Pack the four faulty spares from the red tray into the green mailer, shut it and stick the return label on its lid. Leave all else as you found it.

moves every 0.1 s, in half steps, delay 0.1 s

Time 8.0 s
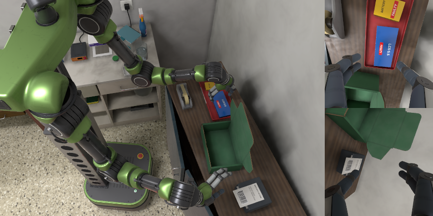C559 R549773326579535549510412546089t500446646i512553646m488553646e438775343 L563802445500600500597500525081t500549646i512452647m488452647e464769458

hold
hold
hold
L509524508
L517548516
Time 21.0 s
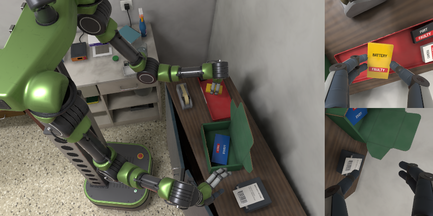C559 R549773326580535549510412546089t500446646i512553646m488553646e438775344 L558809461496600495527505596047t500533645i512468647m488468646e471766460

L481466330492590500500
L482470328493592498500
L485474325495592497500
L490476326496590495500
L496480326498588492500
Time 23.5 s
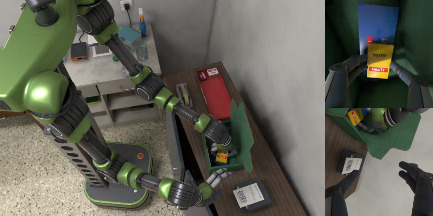C559 R549773326580535549510412546089t500446646i512553646m488553646e438775344 L561823375500600500597500476047t500533645i512468647m488468646e474755430

L497486503t500502500i500498500m500499500
L499474502t500503500i500497500m500497500
L499452502t500504500i500496500m500496500
L499430502t500507500i500492500m500492500
L495414506501498498500m500494500
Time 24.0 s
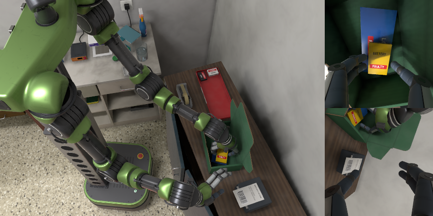C559 R549773326580535549510412546089t500446646i512553646m488553646e438775344 L561818375500600500597500476055t500537645i512464647m488465647e474756430

L493406511501492498500i500496499
L479420535501482496500m500498500
L467440564501470498500
L461466595502456499500
L466482617501446504500
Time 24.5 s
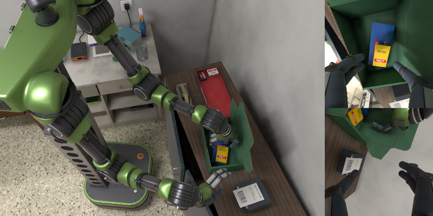C559 R549773326580535549510412546089t500446646i512553646m488553646e438775344 L558803381502600500599498486065t500542645i512459646m488459647e470759433

L472494631500440506500
L478500642498434509500
L481506647499432511500
L484508651499428511500
L485510655500426508500
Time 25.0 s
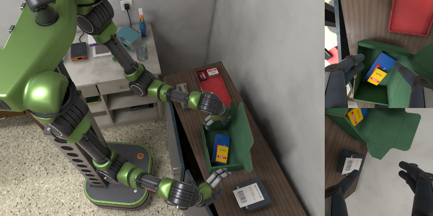C559 R549773326580535549510412546089t500446646i512553646m488553646e438775343 L553802407497600499596503529066t500542645i512459646m488459647e465766443

L486512656500426508500
L486512656500426506500
L486512656502426506500
L486512656503424503500
L486514656503424503500
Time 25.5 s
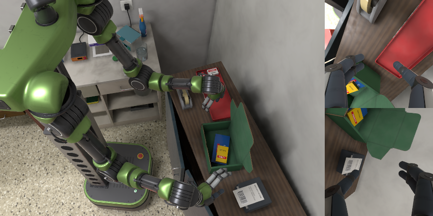C559 R549773326580535549510412546089t500446646i512553646m488553646e438775343 L551805438494600496569507572066t500542645i512459646m488459647e463769453

L485514655504424501500
L485514653504424501500
L484514651506426500500
L484514649508426498500
L485514644508428498500
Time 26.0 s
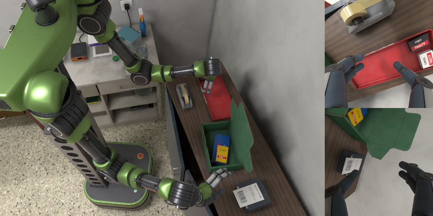C559 R549773326580535549510412546089t500446646i512553646m488553646e438775343 L549808468495600495523506597066t500542645i512459646m488459647e463770462

L485514638507430496500
L485516625507436496500
L486518608507442496500
L489522576508458498500
L492522544506472498500
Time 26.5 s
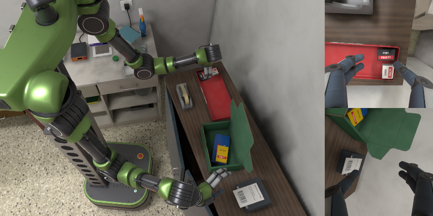C559 R549773326580535549510412546089t500446646i512553646m488553646e438775343 L546811494500600498478502598066t500542645i512459646m488459647e465769470

L496516520
hold
hold
hold
hold
L501518496491500497500t500501500i500499500
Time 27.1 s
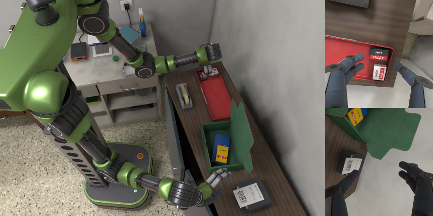C559 R549773326580535549510412546089t500446646i512553646m488553646e438775343 L546814498500600500470500595066t500542645i512459646m488459647e466769471

L502536491482500495500
L502544491482500495500
L500540494
L499530496
L499522496
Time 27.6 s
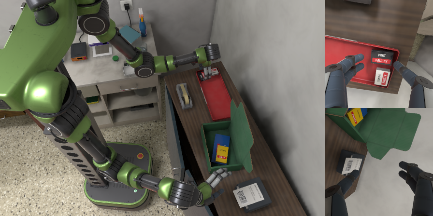C559 R549773326580535549510412546089t500446646i512553646m488553646e438775343 L547820496502600492470508595067t500542645i512459646m488459647e465769472

L501512489
L501504483
L504504478
L506504477500500500500t500499501
L504500484504500501500
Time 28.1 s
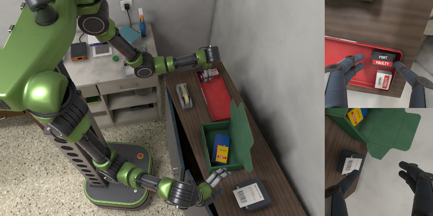C559 R549773326580535549510412546089t500446646i512553646m488553646e438775343 L547822494503600492470508595068t500544645i512459646m488459647e465769472

L500496492507500502500
hold
Lt500498500
Lt500499500
hold
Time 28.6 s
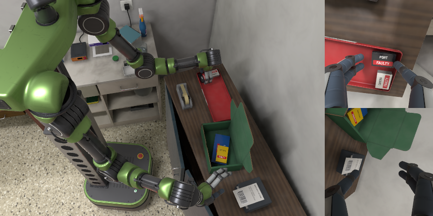C559 R549773326580535549510412546089t500446646i512553646m488553646e438775343 L548822492502600495470505595067t500543646i512458646m488459647e466769470

Lt500501500
hold
Lt500504500i500496500m500496500
L500494494t500511500i500489500m500489500
L504490484i500490500
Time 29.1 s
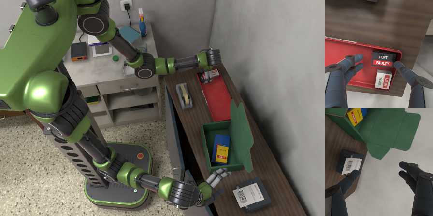C559 R549773326580535549510412546089t500446646i512553646m488553646e438775343 L548822492502600495470505595071t500545646i512456646m488457647e466769470

L504488480498500499500
L504488480
L503488482496498499500
L502486485496498499500
L501486489496500499500
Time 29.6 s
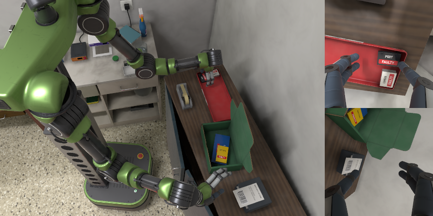C559 R549773326580535549510412546089t500446646i512553646m488553646e438775343 L549820489502600494469506595088t500553646i512448646m488449647e467769470

L500490494496500499500
L499504496
L499518496
L497524497
L498520499
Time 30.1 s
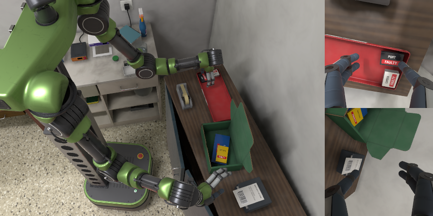C559 R549773326580535549510412546089t500446646i512553646m488553646e438775343 L549820487503600492469509595088t500553646i512448646m488448647e467768470

L498512501
hold
hold
hold
L500500492
L504502484
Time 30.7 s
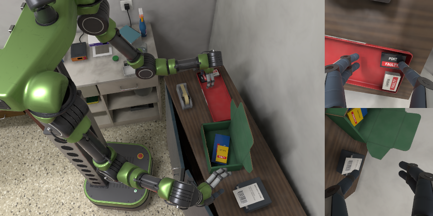C559 R549773326580535549510412546089t500446646i512553646m488553646e438775343 L549822487503600492469508595088t500553646i512448646m488448647e467768469

L506500477t500499499
L506500477
L502494487
L498486501500500500500t500499500
L492484521509500502500
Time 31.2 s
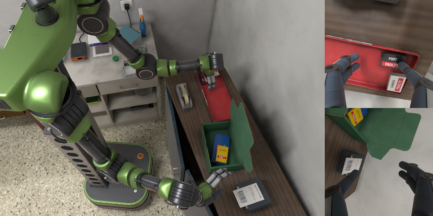C559 R549773326580535549510412546089t500446646i512553646m488553646e438775343 L550822483502600492469508595088t500553645i512448646m488448647e468768468

L486484538516500504500t500500501
L483490541516500504500
L486494536
L490498524
hold
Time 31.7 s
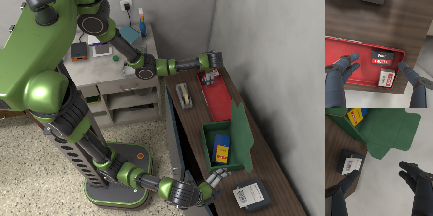C559 R549773326580535549510412546089t500446646i512553646m488553646e438775343 L548820490501600499469501595088t500553646i512448646m488448647e467768469

hold
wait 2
Lt500497500i500505500m500504500
Lt500490500m500505500
Li500505500m500505500
Lt500496500i500505500m500505500
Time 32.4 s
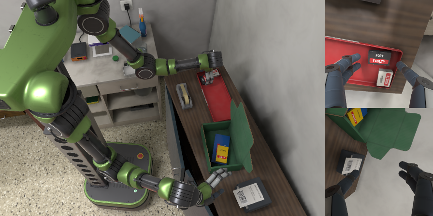C559 R549773326580535549510412546089t500446646i512553646m488553646e438775343 L548820491500600500469500595078t500547646i512452646m488452647e467769469

Lt500498500i500505500m500505500
Lt500498500i500501500m500501500
Lt500494499i500503500m500503500
Lt500498500i500502500m500502500
Lt500495500i500506500m500506500
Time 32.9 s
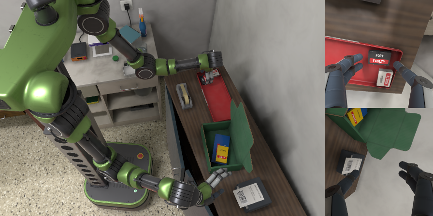C559 R549773326580535549510412546089t500446646i512553646m488553646e438775343 L548820491500600500469500595067t500541645i512457646m488457647e467769469

L499500502t500502500i500501500m500501500
hold
hold
Lt500502500
L496500501
L496502501
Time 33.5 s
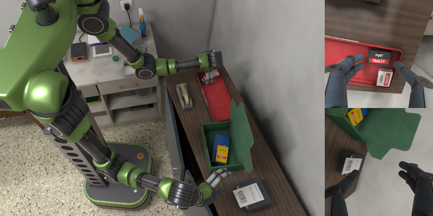C559 R549773326580535549510412546089t500446646i512553646m488553646e438775343 L548820491501600500469500595067t500542645i512458646m488458647e467768469

L496516501
L498528501
L498532501
L498526501
L498516501500500500500
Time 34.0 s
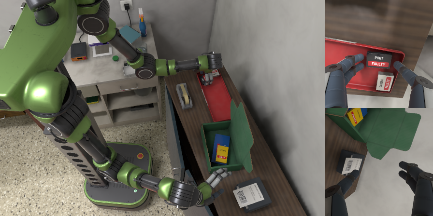C559 R549773326580535549510412546089t500446646i512553646m488553646e438775343 L548824491500600500469500595068t500543645i512458646m488458647e467769469

hold
hold
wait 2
Lt500495500i500505500m500505500
hold
Lt500495500i500505500m500505500
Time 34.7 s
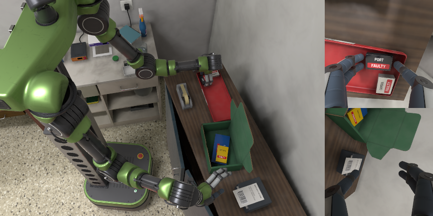C559 R549773326580535549510412546089t500446646i512553646m488553646e438775343 L548826491500600500469500595066t500542645i512459646m488459647e467768469

Lt500495500i500505500m500505500
Lt500495500i500505500m500505500
Lt500499500i500501500m500501500
Lt500496500i500502500m500503500
Lt500492498i500506499m500506499
Lt500488498i500509499m500509499
hold
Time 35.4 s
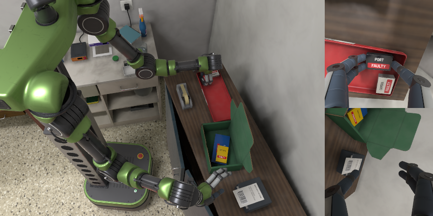C559 R549773326580535549510412546089t500446646i512553646m488553646e438775343 L548826491500600500469500595054t500535645i512465646m488465647e467768469

L498492501t500489498i500510498m500510498
L498482501
L497462497500502500500
L498440492500506500500
L500430473498518501500
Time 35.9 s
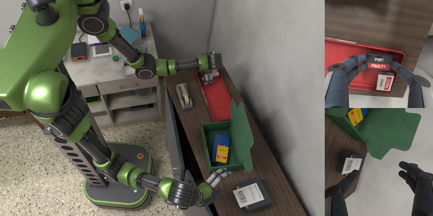C559 R549773326580535549510412546089t500446646i512553646m488553646e438775343 L548823491500600500469500595052t500535645i512466646m488466646e467769469

L504434443495534504500
L507444410493552504500
L508456385493564504500
L509464368493574504500
L509468355493578504500
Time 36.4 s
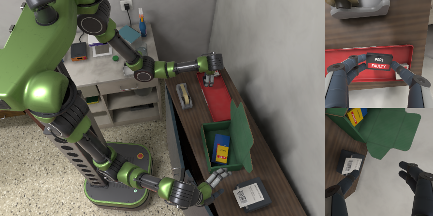C559 R549773326580535549510412546089t500446646i512553646m488553646e438775343 L549811476498600497498503600052t500535645i512466646m488466646e466769465

L509472347493582504500
L510474345492584502500
L509476341494584500500
L509476341496584499500
L508476339495584497500
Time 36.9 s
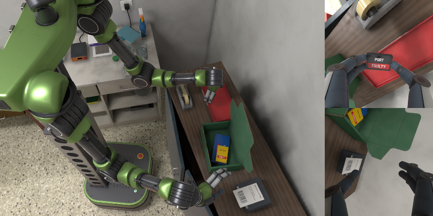C559 R549773326580535549510412546089t500446646i512553646m488553646e438775343 L552806445493600496552507585052t500535645i512466646m488466646e465769456

L508478339497584497500
L508478337496584495500
L508480337498584492500
L508480339498582492500
L510482343499580490500
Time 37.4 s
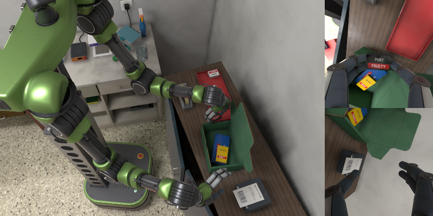C559 R549773326580535549510412546089t500446646i512553646m488553646e438775344 L554802413494600499591506542052t500535645i512466646m488466646e466766446

L513486346499576490500
L516490351497574490500
L521500360498570492500
L529512372496564495500
L529538395497552497500
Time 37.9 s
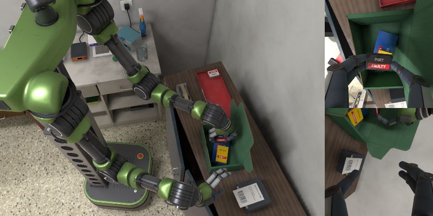C559 R549773326580535549510412546089t500446646i512553646m488553646e438775344 L558800382499600501600501491052t500535645i512466646m488466646e470760434

L523572422498540499500
L514590454498526499500
L506588479
L501570496
L499550502
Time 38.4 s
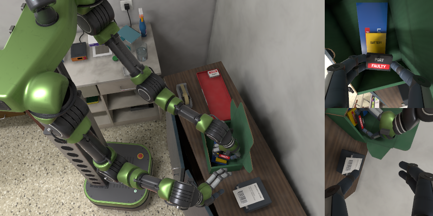C559 R549773326580535549510412546089t500446646i512553646m488553646e438775344 L562814369500600501595500468052t500535645i512466646m488466646e476753427

L497530503
hold
hold
hold
hold
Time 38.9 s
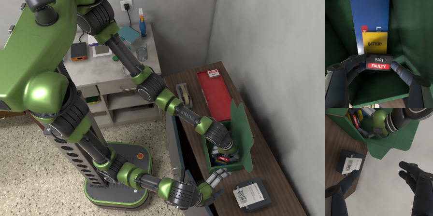C559 R549773326580535549510412546089t500446646i512553646m488553646e438775344 L562820369500600500595500468052t500535645i512466646m488466646e476752427

hold
hold
L499498504
hold
L499498504
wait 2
L497496503t500494499i500504499m500504499
L497492503t500499500i500501500m500501500
L497484503t500502500i500499500m500499500
L497474503t500503500i500498500m500498500
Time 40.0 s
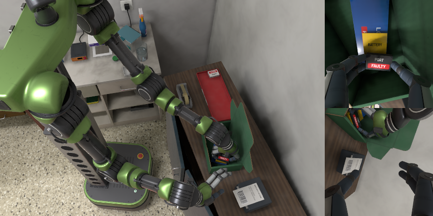C559 R549773326580535549510412546089t500446646i512553646m488553646e438775344 L562819369500600500595500468054t500535645i512465646m488465646e476752427

L497452503t500503500i500496500m500496500
L494434508500496500500t500504500i500495500m500495500
L481418533502484499500i500497500m500497500
L467416564504472501500m500498500
L462432597504456501500
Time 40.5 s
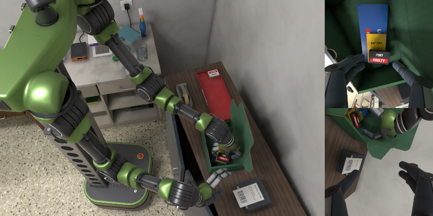C559 R549773326580535549510412546089t500446646i512553646m488553646e438775344 L561810370500600500595500470064t500541645i512460646m488460646e475754428

L463452622502444501500
L469474643501434502500
L477490653501428502500
L483500660501424502500
L488508664500420500500
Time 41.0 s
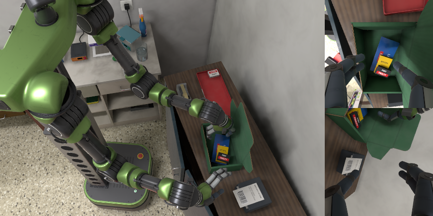C559 R549773326580535549510412546089t500446646i512553646m488553646e438775344 L555801393500600501600500507065t500541645i512460646m488460646e467764438

L494510669502420499500
L497514672502420499500
L503514672502420501500
L510516672501420502500
L514516673501422502500
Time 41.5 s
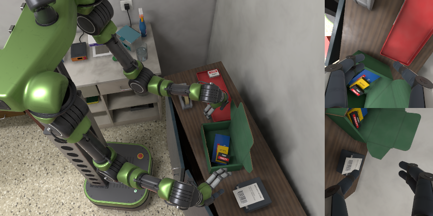C559 R549773326580535549510412546089t500446646i512553646m488553646e438775343 L554803426499600500582501557065t500541645i512460646m488460646e463769449

L516518675501422502500
L518516672501424502500
L518516672502424501500
L517516670502424501500
L516514666502426499500
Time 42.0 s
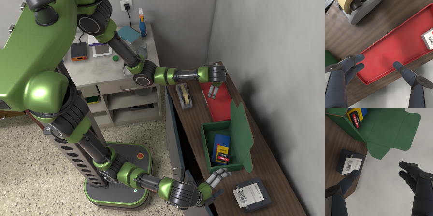C559 R549773326580535549510412546089t500446646i512553646m488553646e438775343 L558807460498600499541502591065t500541645i512460646m488460646e468768459

L514514661503428497500
L515514654503432497500
L513516640503436497500
L509518622503444497500
L507520586503458497500
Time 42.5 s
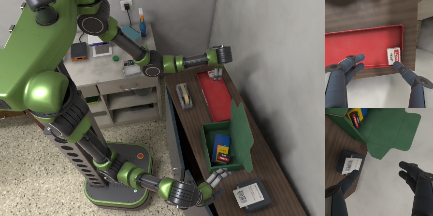C559 R549773326580535549510412546089t500446646i512553646m488553646e438775343 L562810491499600499493501600065t500541645i512460646m488460646e477762470

L502522549502472499500
L500516521
L498508507
hold
hold
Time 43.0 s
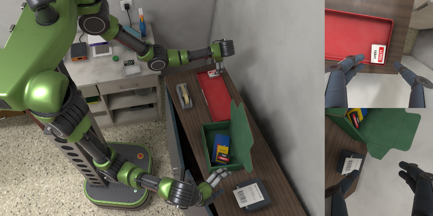C559 R549773326580535549510412546089t500446646i512553646m488553646e438775344 L563814503500600500473500596065t500541645i512460646m488460646e482759474

hold
hold
hold
L499500496
hold
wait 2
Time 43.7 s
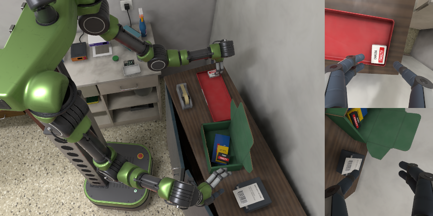C559 R549773326580535549510412546089t500446646i512553646m488553646e438775344 L563814502500600500473500596065t500541645i512460646m488460646e482759474

hold
L502502485498500499500t500504500i500496500m500496500
L505506469495500497500t500512500i500488500m500488500
L508508458493500498500m500489500
L508508458493500498500i500492500
L508508464493500498500
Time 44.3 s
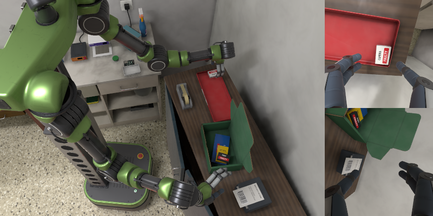C559 R549773326580535549510412546089t500446646i512553646m488553646e438775344 L564815498500600498473502596083t500550645i512451646m488451647e482759473

L506510471493500498500
L503510480493500496500
L500512487493500496500
L500518492
L498526494496502499500
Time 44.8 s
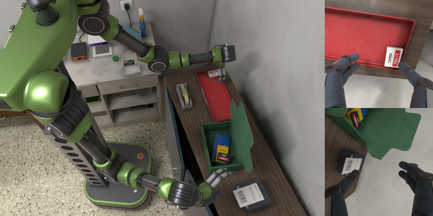C559 R549773326580535549510412546089t500446646i512553646m488553646e438775344 L565817493502600493473507596088t500553645i512448646m488448646e482758472

L499526496
L499522498
L498512501500500500500
hold
hold
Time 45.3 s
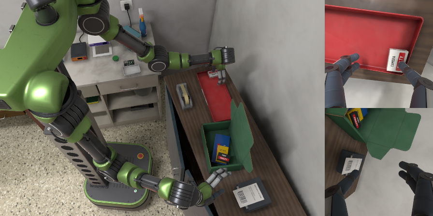C559 R549773326580535549510412546089t500446646i512553646m488553646e438775344 L566822492502600491474509596088t500553645i512448646m488448646e483758472

hold
L500502494
L502502485
L504502478t500500501
L503500476
L505500475t500498501
